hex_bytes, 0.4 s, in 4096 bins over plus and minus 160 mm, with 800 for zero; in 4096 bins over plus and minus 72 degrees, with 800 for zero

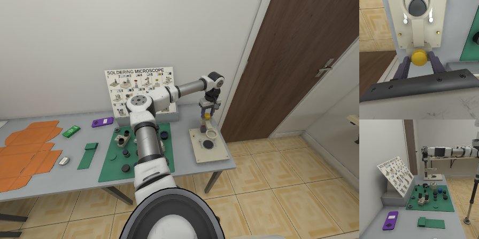R 166 498 524, 0 100 0, -95 0 -31, 49. Base. Camera 670, 0 72 70, 100 0 0

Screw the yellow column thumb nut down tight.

7FC8028047FD8012C38D0800800800
